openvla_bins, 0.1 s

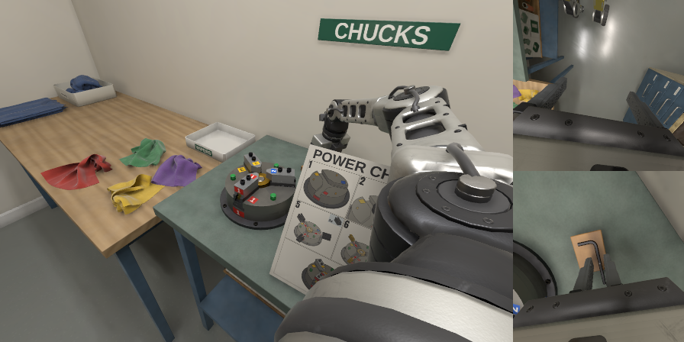R 223 -24 808, -7 69 72, 92 -24 32, 20. L -366 68 -6, 0 81 58, -61 46 -65, 110. Base. Head -53 36. Camera 1359, 0 -81 -58

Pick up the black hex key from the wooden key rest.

127 131 131 128 128 128 46 128 128 128 128 128 128 255 128 128 128 128 128
